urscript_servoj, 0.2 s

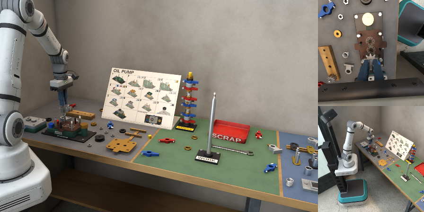R joints -44 21 112 0 47 -76, 404 331 966, 0 0 -100, -87 -49 0, 11. Torso joints 483. Base. Camera -112 -967 1459, 62 70 -35, 76 -65 3
servoj([-0.7640, 0.3678, 1.9490, 0.0048, 0.8220, -1.3259])
rq_move(229)
set_torso([0.483])
set_base([0.000, 0.000, 0.0000])

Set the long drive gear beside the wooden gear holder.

servoj([-0.7649, 0.3645, 1.9032, 0.0049, 0.8724, -1.3249])
rq_move(255)
